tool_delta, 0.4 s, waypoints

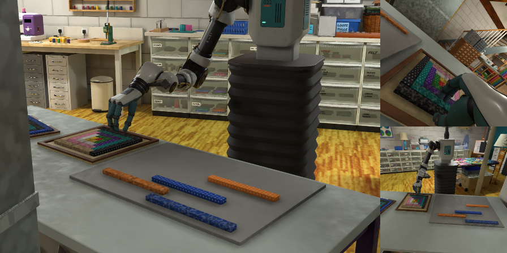R -231 437 1543, -19 96 -21, -64 -28 -72, 28, tips 16 25 125, 24 68 126, 7 68 126, -10 41 62, -22 41 56. Base. Camera 1316, 0 27 96, 100 0 0

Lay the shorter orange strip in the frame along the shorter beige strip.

R539527486509498512499t499501499i500500500m500500500r500500504l500500502 B500500500
